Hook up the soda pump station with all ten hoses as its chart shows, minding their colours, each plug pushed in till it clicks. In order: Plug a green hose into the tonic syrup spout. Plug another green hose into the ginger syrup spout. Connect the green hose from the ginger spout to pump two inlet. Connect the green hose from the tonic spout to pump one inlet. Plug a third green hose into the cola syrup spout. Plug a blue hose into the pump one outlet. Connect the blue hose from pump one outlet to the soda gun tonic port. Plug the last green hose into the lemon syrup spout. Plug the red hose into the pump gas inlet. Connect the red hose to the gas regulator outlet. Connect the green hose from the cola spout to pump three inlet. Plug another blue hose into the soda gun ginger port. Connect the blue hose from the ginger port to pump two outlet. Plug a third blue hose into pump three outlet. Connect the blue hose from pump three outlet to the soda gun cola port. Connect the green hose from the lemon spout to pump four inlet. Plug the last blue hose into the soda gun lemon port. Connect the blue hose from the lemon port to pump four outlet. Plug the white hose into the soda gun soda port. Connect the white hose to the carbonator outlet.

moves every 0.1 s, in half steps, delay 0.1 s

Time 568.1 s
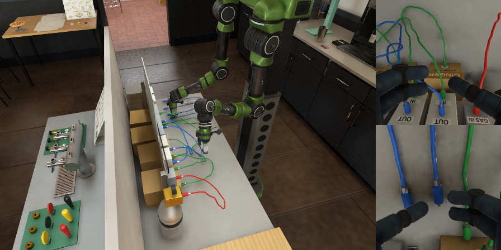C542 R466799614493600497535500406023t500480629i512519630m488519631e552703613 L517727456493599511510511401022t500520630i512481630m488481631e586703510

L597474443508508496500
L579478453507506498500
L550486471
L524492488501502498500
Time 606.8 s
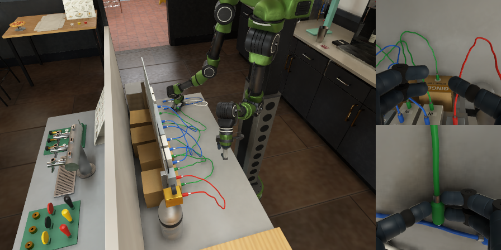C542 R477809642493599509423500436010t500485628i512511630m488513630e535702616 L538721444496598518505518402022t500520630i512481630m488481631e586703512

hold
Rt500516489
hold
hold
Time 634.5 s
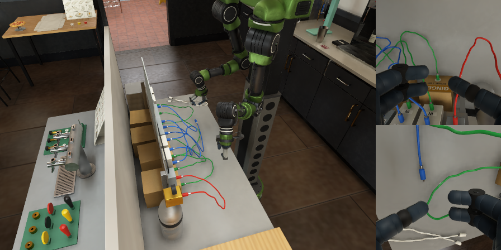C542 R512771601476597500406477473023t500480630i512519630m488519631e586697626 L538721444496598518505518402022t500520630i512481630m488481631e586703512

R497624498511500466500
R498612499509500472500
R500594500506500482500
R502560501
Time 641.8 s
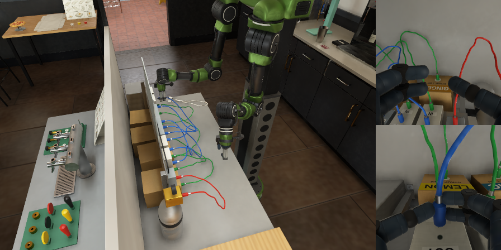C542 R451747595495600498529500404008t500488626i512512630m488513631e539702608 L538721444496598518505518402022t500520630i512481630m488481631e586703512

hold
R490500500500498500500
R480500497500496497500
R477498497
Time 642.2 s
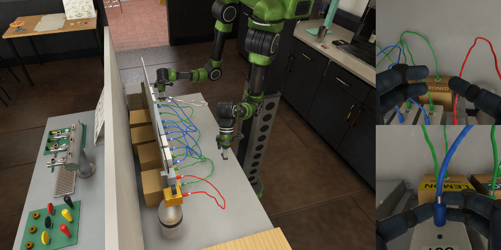C542 R449747594495600498530500405008t500488626i512512630m488513630e538702607 L538721444496598518505518402022t500520630i512481630m488481631e586703512

R481498498
R484498498
R484498498
R481498495
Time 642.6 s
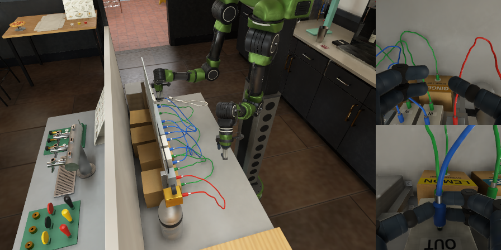C542 R446747594496600498531500405008t500488626i512512630m488513630e534701606 L538721444496598518505518402022t500520630i512481630m488481631e586703512

R478496496
R472496494
R469496494
R472496494
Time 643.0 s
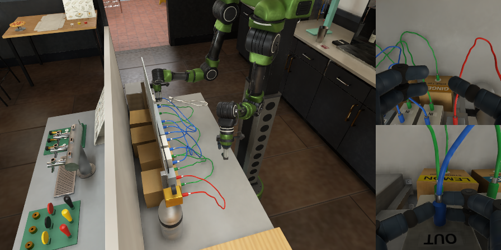C542 R444747593496600498531500405007t500488626i512512630m488514631e531701605 L538721444496598518505518402022t500520630i512481630m488481631e586703512

hold
R481496495
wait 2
R490498497
R497498500t500515490m500484491
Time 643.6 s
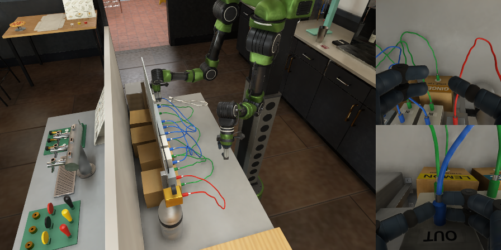C542 R443747593497600498531500405007t500488626i512512630m488514631e531700605 L539721444496598518505518402022t500520630i512481630m488481631e586703512

Rt500510494i500491495m500489494
R497498500t500499500i500500499m500498498
Rt500492503i500507501m500505500
Rt500491503i500508500m500506499
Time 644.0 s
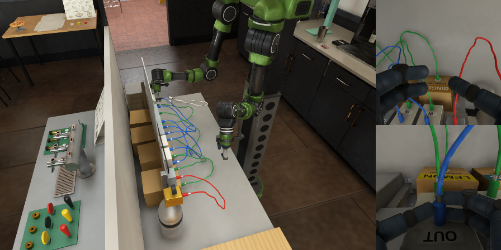C542 R444747593496600498531500405010t500487627i512513630m488514631e532701605 L538721444496598518505518402022t500520630i512481630m488481631e586703512

R498500499t500492503i500507500
Rt500497501m500503500
Ri500501500m500501500
Rt500501500i500499500
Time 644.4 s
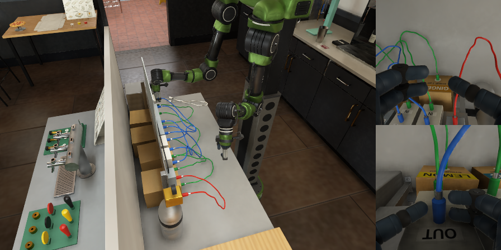C542 R443747593496600498531500405024t500479630i512520630m488520630e531701605 L537721444496598518505518402022t500520630i512481630m488481631e586703512

hold
hold
hold
hold
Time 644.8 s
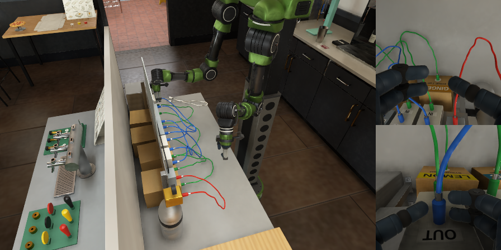C542 R443747593496600498531500405023t500480630i512519630m488520630e532701605 L538721444496598518505518402022t500520630i512481630m488481631e586703512

hold
R502496501
R502480501
R506462502
R531448509
R560444524
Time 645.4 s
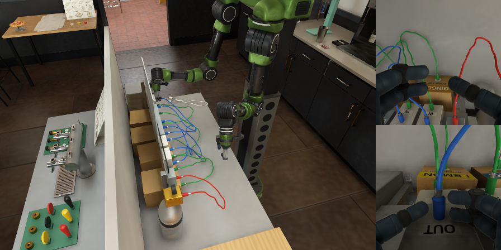C542 R443743593496600498531500405023t500480630i512519630m488520630e532701606 L538721444496598518505518402022t500520630i512481630m488481631e586703512

R575450553501498498500
R574460585501496498500
R564470607502494497500
R554476617501494496500
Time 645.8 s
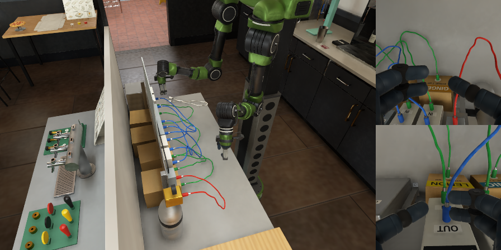C542 R455735603496600499532500405023t500480630i512519630m488520630e544703611 L538721444496598518505518402022t500520630i512481630m488481631e586703512

R546478621501494496500
R544478623502494497500
R544478623504494498500
R545478618504494498500
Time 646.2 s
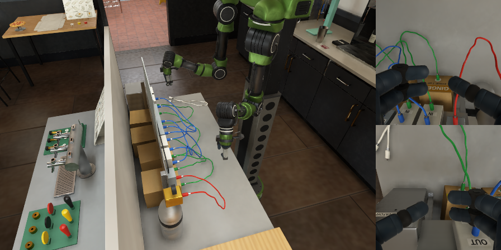C542 R463731625499600499536499407023t500480630i512519630m488520630e552703613 L538721444496598518505518402022t500520630i512481630m488481631e586703512

R542480606
R536484588501496498500
R523490555
hold
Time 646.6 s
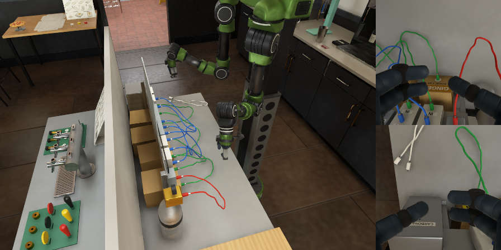C542 R470727643500600499539499408023t500480630i512519630m488520630e555703612 L538721444496598518505518402022t500520630i512481630m488481631e586703512

hold
hold
hold
B500499500
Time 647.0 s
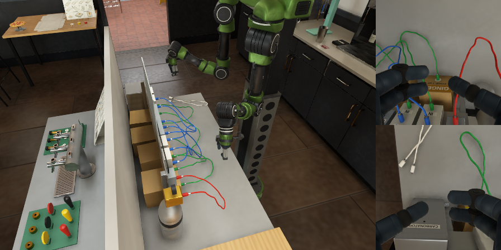C542 R470727645500600499539499408023t500480630i512519630m488520630e555703612 L538721444496598518505518402022t500520630i512481630m488481631e586703512

B500492500
B500479500
B500465500
R498504516 B499454500
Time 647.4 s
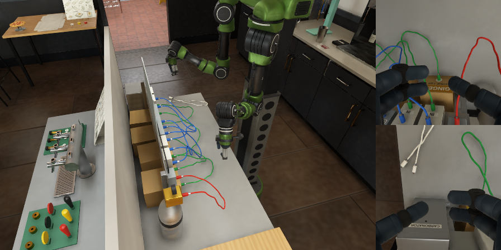C542 R469726649500600500539500408023t500480630i512519630m488520630e553703620 L537722448496598518505519402022t500520630i512481630m488481631e584703520

B499448500
B499446500
B500450500
B500459500
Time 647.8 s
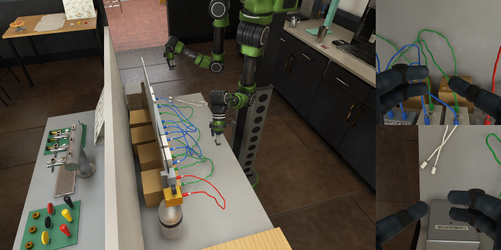C542 R463728674500600499539499408023t500480630i512519630m488520630e548703643 L531721473496598517505517402022t500520630i512481630m488481631e578703542

B500471500
R505494486 B500485500
hold
hold
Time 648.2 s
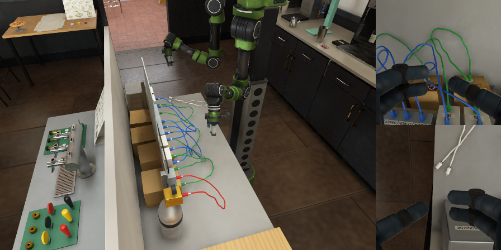C542 R460728684500600499539499408023t500480630i512519630m488520630e546703650 L528721483496598517505517402022t500520630i512481630m488481631e576703550

hold
hold
hold
hold
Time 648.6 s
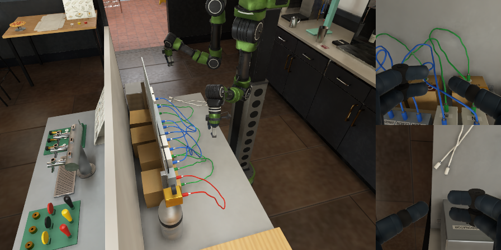C542 R461727682500600500539500408023t500480630i512519630m488520630e546703650 L528722481496598518505518402022t500520630i512481630m488481631e576703550

hold
hold
hold
R503530492499506502500
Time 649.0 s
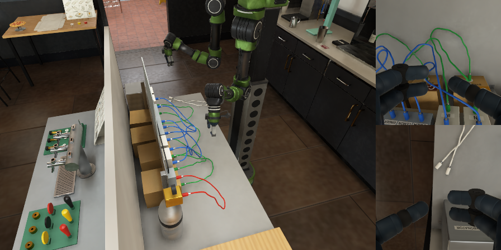C542 R461727683500600500539499408023t500480630i512519630m488520630e546703650 L528721482496598517505518402022t500520630i512481630m488481631e576703550

R501566488499512502500
R499600484500516503500
R499614482499518504500
R499620479499520504500
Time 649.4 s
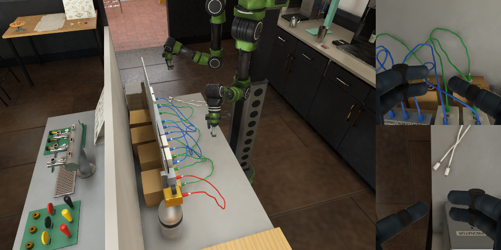C542 R461737681500600499533499406023t500480630i512519630m488520630e549703650 L528721482496598518505518402022t500520630i512481630m488481631e576703550

R500622477499520504500
R500622477501520506500
R500622477501520506500
R499622479499520504500
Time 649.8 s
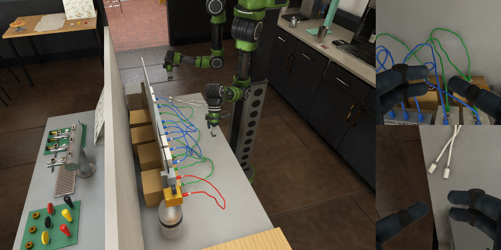C542 R460759677497600499521500402023t500480630i512519630m488520630e551703650 L528721482496598518505518402022t500520630i512481630m488481631e576703550

R499622479499520504500
R499622479499520504500
R500620477501520506500
R498604476501518506500
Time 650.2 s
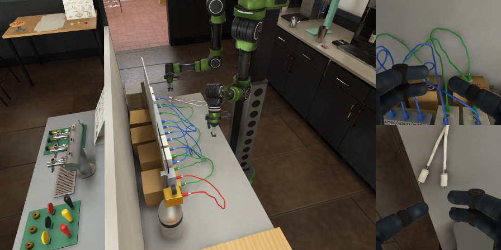C542 R460782673495600500509500400023t500480630i512519630m488520630e547703650 L528721482496598518505518402022t500520630i512481630m488481631e576703550

R501586476499516504500
R501552483
hold
hold
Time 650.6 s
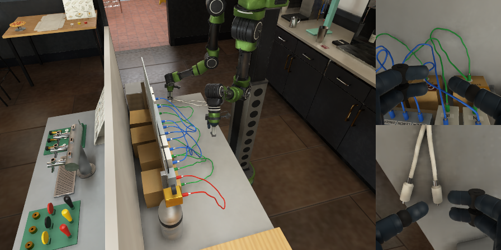C542 R459799669492600500499500400023t500480630i512519630m488520630e540703651 L528721482496598518505518402022t500520630i512481630m488481631e576703550

hold
R502516504
R500536507500498500500
R500544507
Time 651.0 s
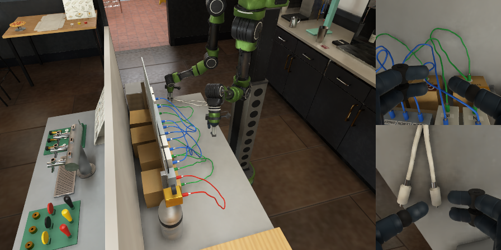C542 R459799669492600500499500400023t500480630i512519630m488520630e540703651 L528721482496598518505518402022t500520630i512481630m488481631e576703550

R498540506
R502532504
R502526501
R503516500
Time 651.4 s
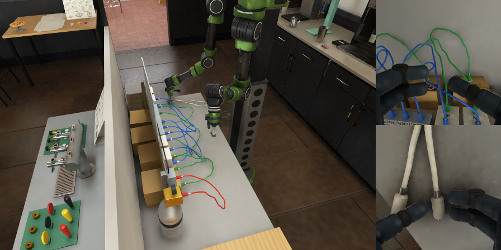C542 R459808670492600500500500400023t500480630i512519630m488520630e534703651 L528721482496598518505518402022t500520630i512481630m488481631e576703550

hold
R503504500
Rt500503500i500496500m500496500
Rt500504500i500495500
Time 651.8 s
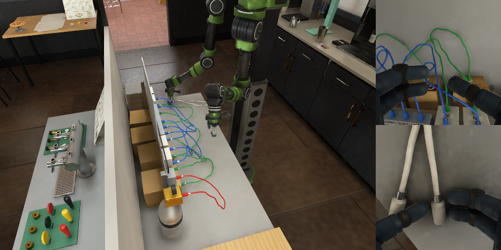C542 R459809670492600500500500400022t500480629i512519630m488520630e533703651 L528721482496598518505518402022t500520630i512481630m488481631e576703550

Rm500496500
Rt500504501i500495500m500496500
Rt500503501i500496500m500496500
Rt500498501i500496500m500498500
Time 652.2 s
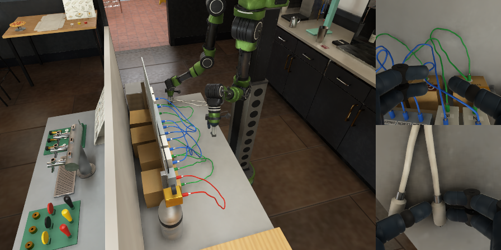C542 R459809670492600500500500400013t500485628i512513630m488515630e533703651 L528721482496598518505518402022t500520630i512481630m488481631e576703550

Rt500499501i500500501m500499500
Rt500507496i500496497m500495497
Rt500514491i500491494m500489494
Rt500518487i500487492m500486492
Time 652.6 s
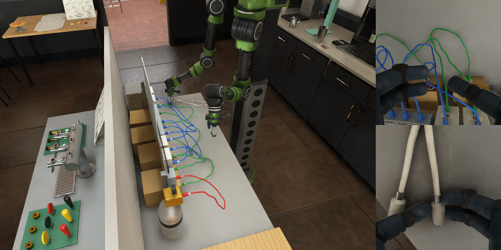C542 R459809670492600500500500400010t500486628i512511630m488514630e533703651 L528721482496598518505518402022t500520630i512481630m488481631e576703550

Rt500516489i500487493m500486492
hold
hold
R502490501
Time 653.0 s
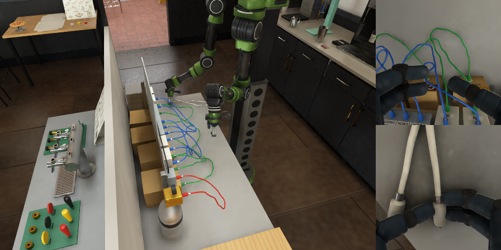C542 R459809670492600500500500400008t500488626i512511629m488514630e533703651 L528721482496598518505518402022t500520630i512481630m488481631e576703550

R503478502
R509466502
R524458501500498500500
R553448503
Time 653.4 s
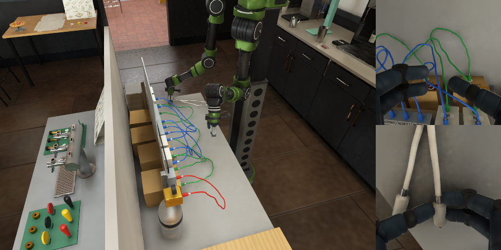C542 R460805670492600500500500400008t500488626i512511629m488514630e536703651 L528721482496598518505518402022t500520630i512481630m488481631e576703550

R586440506499496502500
R608436505497496500500
R611436500497496500500
R591434480497496500500
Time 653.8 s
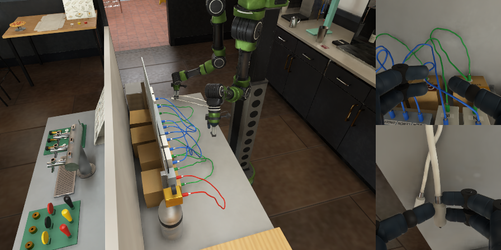C542 R477793671492600499502499400008t500488626i512511629m488514630e560702650 L528721482496598518505518402022t500520630i512481630m488481631e576703550

R571436454497494500500
R564444430
R571456424498494499500
R594470441
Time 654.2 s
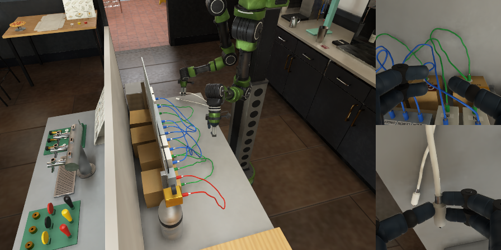C542 R490783661492600498505498400008t500488626i512511629m488514630e576698655 L528721482496598518505518402022t500520630i512481630m488481631e576703550

R612480463
R618484472496498499500
R610484466
R588480452496496499500
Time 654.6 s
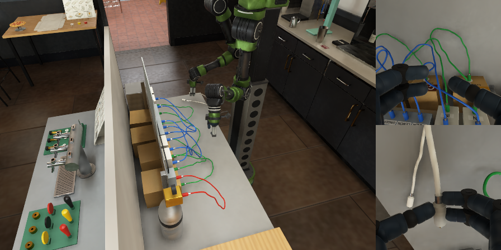C542 R510779654492600497507497400008t500488626i512511630m488514630e588690670 L528721482496598518505518402022t500520630i512481630m488481631e576703550

R569478440
R556476430
R556476427497496498500
R559476424
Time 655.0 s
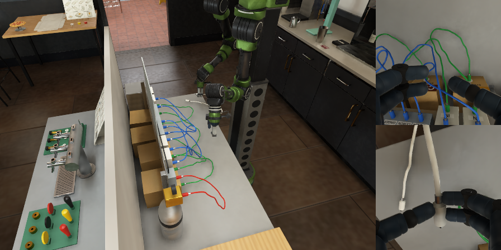C542 R521775643491600495509496400008t500488626i512511630m488514630e574688694 L528721482496598518505518402022t500520630i512481630m488481631e576703550

R556472414494494498500
R550468399487494500500
R542464386480492500500
R537462380476492499500
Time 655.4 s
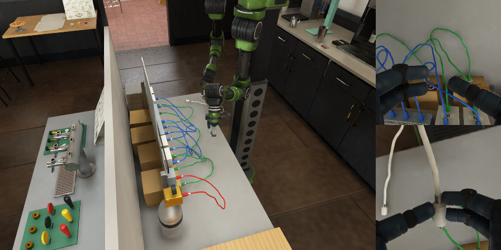C542 R530770627491599489512490401008t500488626i512511630m488514630e551691698 L528721482496598518505518402022t500520630i512481630m488481631e576703550

R534460377473490499500
R533460379471490498500
R529458381471492498500
R525454383473492499500
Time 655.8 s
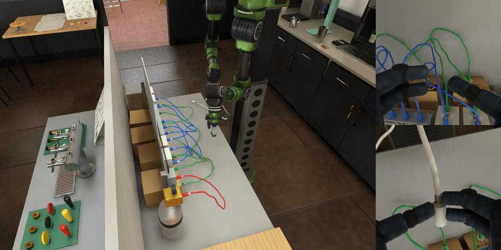C542 R536762605492596472518474405008t500488626i512511630m488514630e543695689 L528721482496598518505518402022t500520630i512481630m488481631e576703550

R522450383473492499500
R518444385474490500500
R511440387474490500500
R506434391475490503500
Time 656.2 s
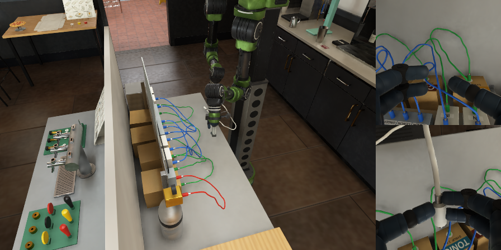C542 R540753583494590457523459412008t500488626i512511630m488514630e542700678 L528721482496598518505518402022t500520630i512481630m488481631e576703550

R501432394476490505500
R497430396477488507500
R481430400477488510500
R461430407477486513500
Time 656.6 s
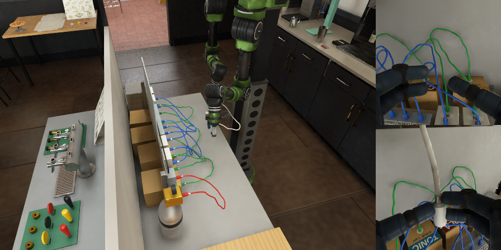C542 R539740564495583444531448420008t500488626i512511630m488514630e543702665 L528721482496598518505518402022t500520630i512481630m488481631e576703550

R434436422485486516500
R410444440496488522500
R393454465505490526500
R383464488512492527500
